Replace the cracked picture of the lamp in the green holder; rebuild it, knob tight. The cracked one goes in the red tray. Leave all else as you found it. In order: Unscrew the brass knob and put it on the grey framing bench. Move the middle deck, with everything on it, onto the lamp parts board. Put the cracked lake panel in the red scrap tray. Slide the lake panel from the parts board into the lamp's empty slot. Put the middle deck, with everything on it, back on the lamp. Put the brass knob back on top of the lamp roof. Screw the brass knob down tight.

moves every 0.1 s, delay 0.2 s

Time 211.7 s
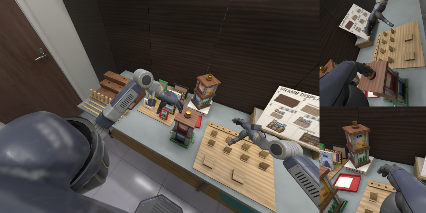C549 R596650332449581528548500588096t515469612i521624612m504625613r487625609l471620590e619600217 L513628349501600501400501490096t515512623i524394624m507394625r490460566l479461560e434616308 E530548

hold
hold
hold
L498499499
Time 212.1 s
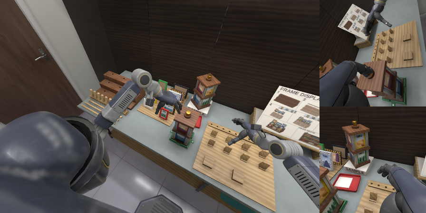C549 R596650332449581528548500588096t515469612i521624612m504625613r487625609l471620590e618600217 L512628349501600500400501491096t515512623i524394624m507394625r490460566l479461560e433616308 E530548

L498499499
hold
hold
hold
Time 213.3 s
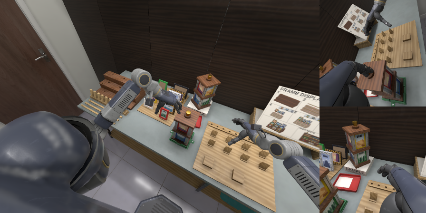C549 R596650332449581528548500588096t515469612i521624612m504625613r487625609l471620590e618600217 L512628349500600500400500491096t515512623i524394624m507394625r490460566l479461560e433616308 E530548

done
